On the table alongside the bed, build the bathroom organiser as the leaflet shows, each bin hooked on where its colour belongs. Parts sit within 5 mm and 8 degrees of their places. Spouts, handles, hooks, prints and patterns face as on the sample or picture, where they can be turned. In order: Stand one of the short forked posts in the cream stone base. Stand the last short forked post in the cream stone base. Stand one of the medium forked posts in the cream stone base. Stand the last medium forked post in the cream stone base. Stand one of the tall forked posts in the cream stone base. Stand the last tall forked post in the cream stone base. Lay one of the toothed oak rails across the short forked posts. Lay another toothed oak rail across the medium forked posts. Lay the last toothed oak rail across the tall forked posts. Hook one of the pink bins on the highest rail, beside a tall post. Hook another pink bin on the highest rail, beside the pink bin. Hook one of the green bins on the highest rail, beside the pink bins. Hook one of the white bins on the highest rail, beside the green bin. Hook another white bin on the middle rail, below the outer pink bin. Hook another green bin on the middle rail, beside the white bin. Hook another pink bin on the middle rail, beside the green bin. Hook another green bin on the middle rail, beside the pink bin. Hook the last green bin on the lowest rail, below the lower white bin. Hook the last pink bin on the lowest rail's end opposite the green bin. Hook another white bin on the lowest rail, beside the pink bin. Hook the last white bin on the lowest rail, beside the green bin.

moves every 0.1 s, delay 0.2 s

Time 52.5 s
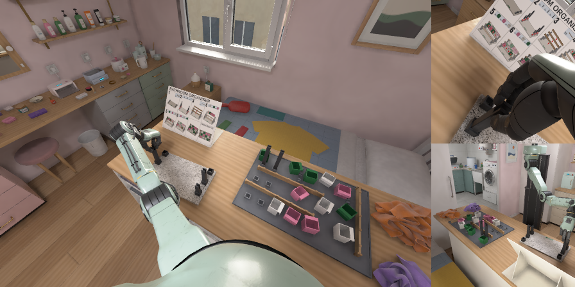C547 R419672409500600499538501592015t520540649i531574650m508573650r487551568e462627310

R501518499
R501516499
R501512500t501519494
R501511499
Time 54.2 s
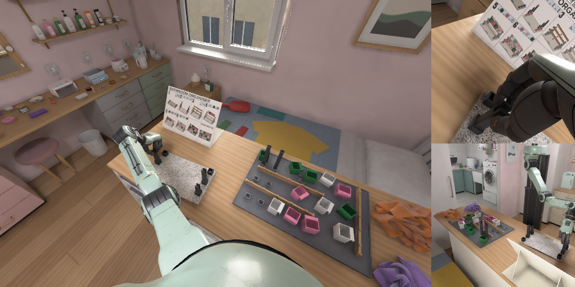C547 R420678408500600499538501592018t520537649i531575650m508574650r487551568e463628310

Rt500493500i500504500r500498507
Rt500496500r500497508
R500498500t500499500i500501500r500499507
R500490500r500499505
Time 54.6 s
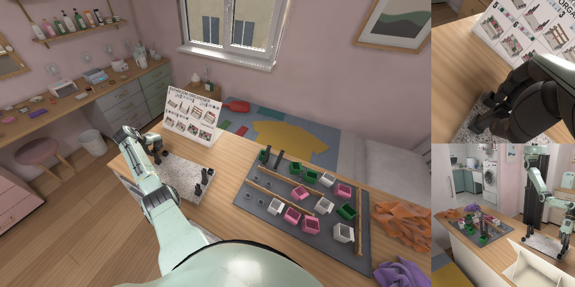C547 R420678408500600499538501592028t520532649i531580650m508580650r487550571e463629309

R502481500
R509475500r500500502
R520475499500501500500
R535481498
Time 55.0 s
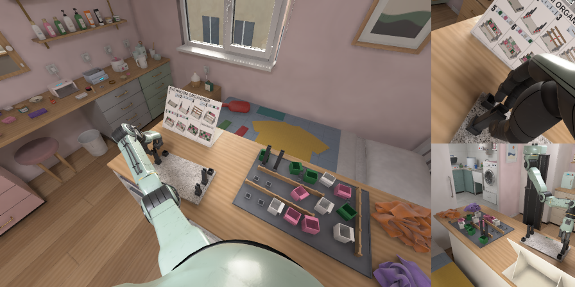C547 R420674408500600499538501592030t519531649i531581650m508581650r487548579e463628309

R547489497500501500500
R553493497
R554494496499502499500
R554494496
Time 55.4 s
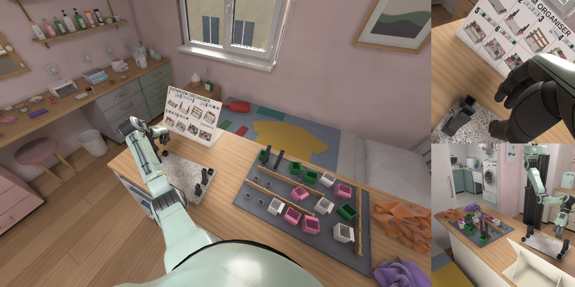C547 R434665407499600500540500592030t519531649i531581650m508581650r487548579e470634308

R553495497
R554496497500502500500
R554496497
R553495497
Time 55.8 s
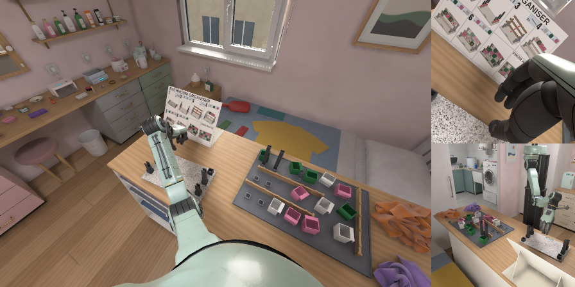C547 R458662406500600500541500591030t519531649i531581650m508581650r487548580e482642306

R552496497499501499500
R553496496499502499500
R553496497500502499500
R553496497
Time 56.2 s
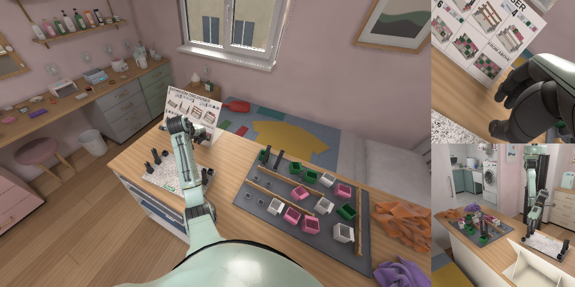C547 R481660404499600500543501590030t519531649i531581650m508581650r487548580e493646304

R553496496500502500500
R553496497
R553496497
R553496497500501499500
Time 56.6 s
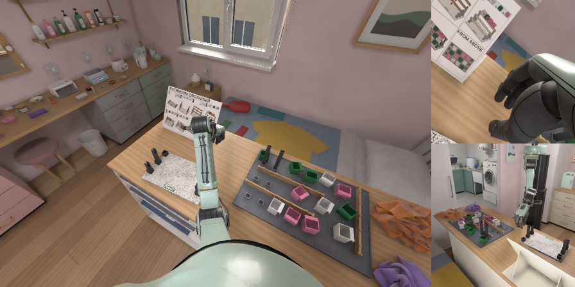C547 R505658403499600500545500589030t519531649i531581650m508581650r487548580e503649303

R553496497500502499500
R553497496500502500500
R553497496500502500500
R553496497
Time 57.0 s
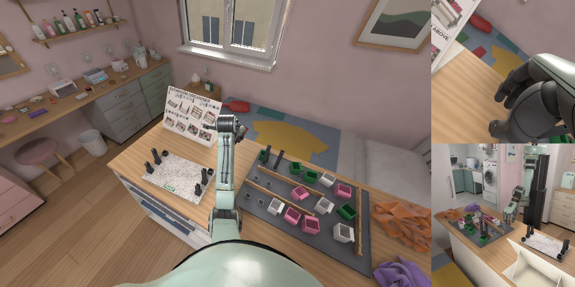C547 R528657401500600500547500588030t519531649i531581650m508581650r487548580e514649303

R552496497500501499500
R553497497500502499500
R553498497
R553498496
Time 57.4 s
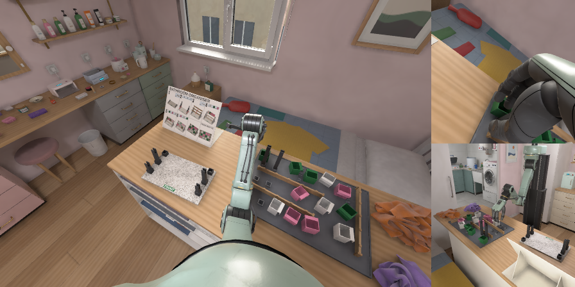C547 R552655400500600500549501587030t519531649i531581650m508581650r487548580e524647303

R553498496500502500500
R551500497
R548501497501502499500
R536507497
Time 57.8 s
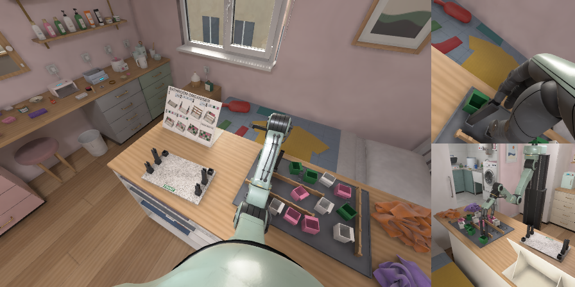C547 R576655398499600499551501586030t519531649i531581650m508581650r487548580e536644304

R522510498
R509508499
R502503500
hold
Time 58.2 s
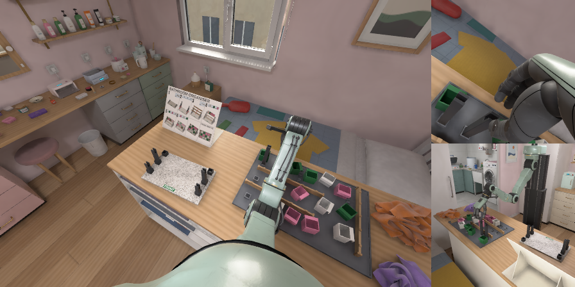C547 R592657397500600500552500585030t519531649i531581650m508581650r487548580e543641304

hold
R499509500
R499518500500501500500
R499521500
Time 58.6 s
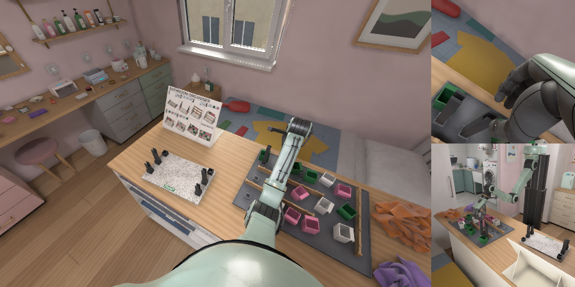C547 R593658397500600500552500585030t519531649i531581650m508581650r487548580e543641303

R499518500t500502500i500499500m500499500
R499515500t500505500i500496500m500495500
R500511500
Rt500504500i500496500m500495500
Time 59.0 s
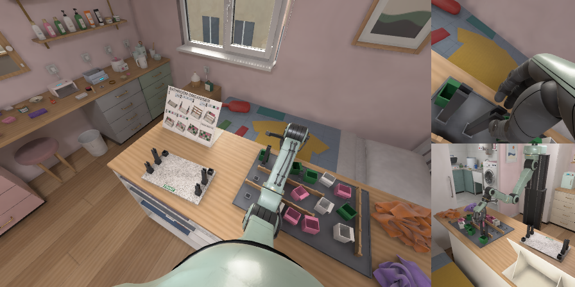C547 R592666397500600500553500585030t520532649i531581650m508581650r487548580e541644301

Rt500504500i500496500m500495500
Rt500504500i500496500m500495500
Rt500499500i500496500m500499500
Ri500495500m500501500
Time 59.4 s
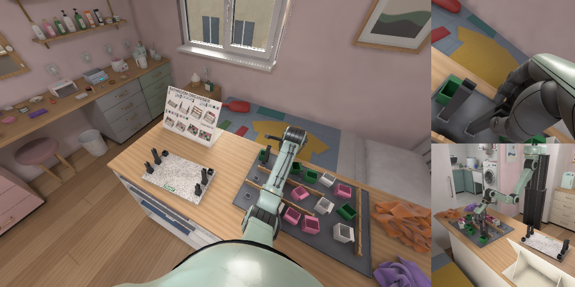C547 R592669397500600500553500585019t520537649i531576650m508574650r487548580e541645300

Rt500503499i499500500m500498499
Rt501510498i499499500m500495499r500500499
Rt501513497i499498499m499494498r500500496
R500499500t501510497
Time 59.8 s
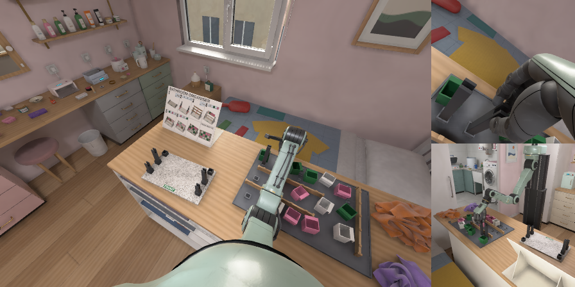C547 R592669397500600500553500585018t520536649i531572650m508574650r487548580e541645300

R500491500t500509498i499495498r500500496
R499481499m500495498r500500497
R495472492t500511498m500494498r500500497
R490467485t501512497r500501497
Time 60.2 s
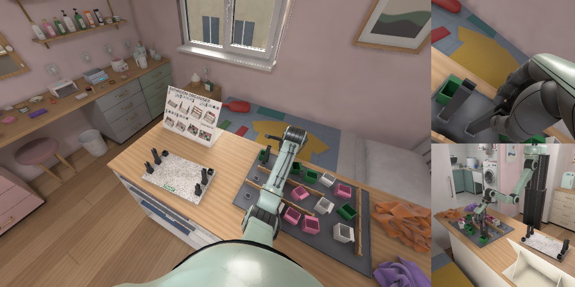C547 R592668397500600500553500585015t520538648i531573650m508573650r487549575e541644300

R480466481t501513496i499495498r500501497
R470468480499499501500i499494498m500493497r500501497
R461477484499498501500r500501497
R454486490499498501500
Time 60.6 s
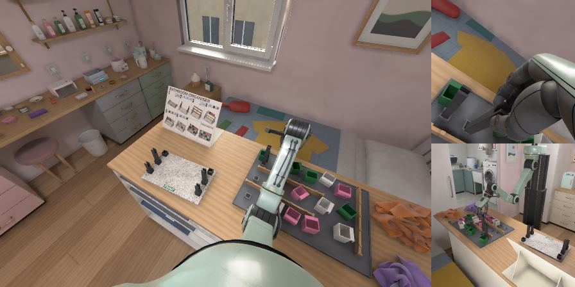C547 R587654392500600501553499585015t520539649i530573650m508572650r487549571e540645301

R450493495499498501500r500501498
R448496498499497500500
R448500499499497500500
R448501500499497501500
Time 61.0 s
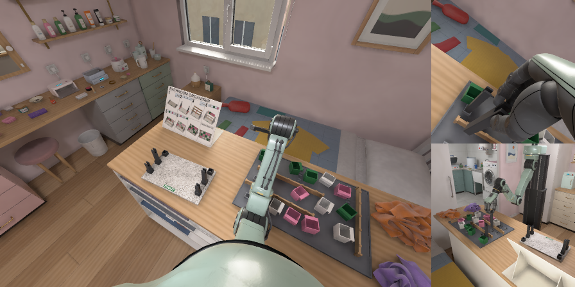C547 R568646387500600501551499586015t520539649i530573650m508572650r487551568e533648300

R449503501499497501500
R449503502500497500500
R449504503500497501500
R450504503500497501500
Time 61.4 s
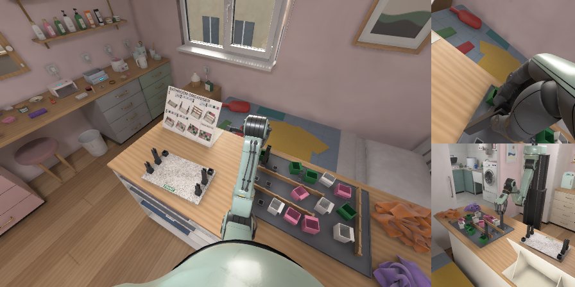C547 R546647387500600500547500588015t520539649i530573650m508572650r487551568e522650299

R450504503
R449505504500498500500
R449506504499497500500
R451507504499497501500
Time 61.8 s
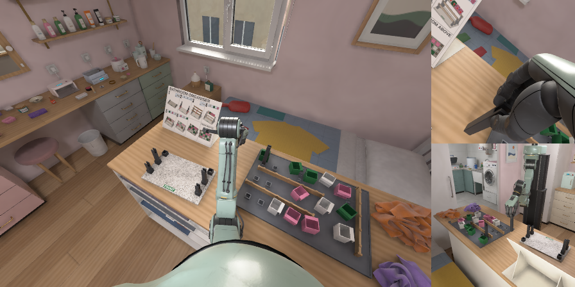C547 R523649388500600500544500590015t520539649i530573650m508572650r487551568e512652298

R460510503500498501500t499512496r500501500
R470513502501498501500
R484513501
R496510500
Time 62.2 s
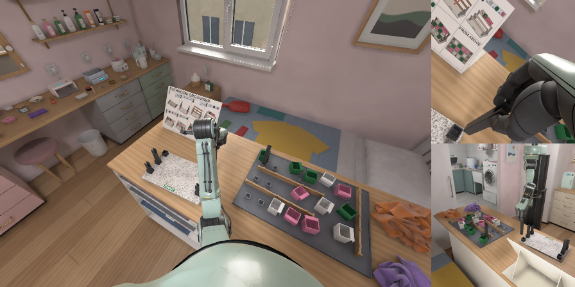C547 R502652390500600499540500592015t520539648i530573650m508572650r487551568e503652297

R500505500
hold
R500500500
hold
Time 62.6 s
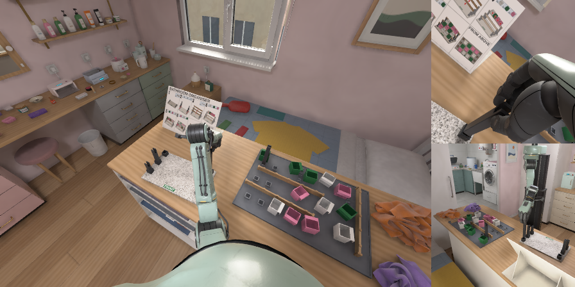C547 R498657390500600500539500592015t520539648i530573650m508572650r487552568e501654295

hold
R501501500500499499500
R500503500499498497500
R499504500
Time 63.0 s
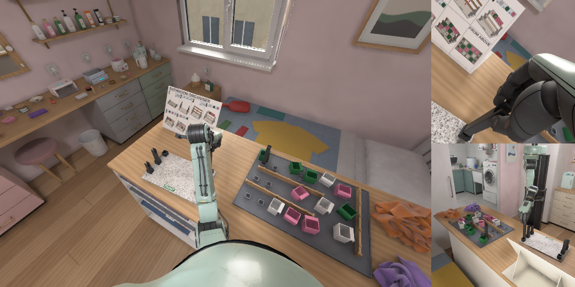C547 R498657390500600500539500592015t520539648i530573650m508572650r487552568e502654294

R499505500500499499500
R500505499
R500505499
R500505500
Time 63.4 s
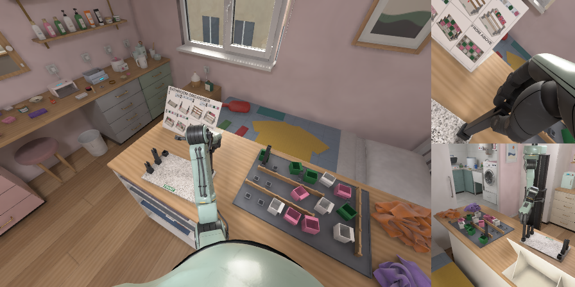C547 R498659390502600499537500593015t520539648i530573650m508572650r487552568e501654294

R500505500
R500505500
R500505500
hold
